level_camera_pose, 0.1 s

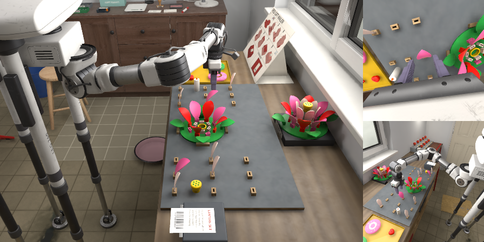R 116 614 1150, 0 100 -1, -2 -1 -100, 48. Base. Camera 733, -2 57 82, 100 3 0
R529653537500600499498499400048 B500500500

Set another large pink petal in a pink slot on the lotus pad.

R529656537500600499497499400048
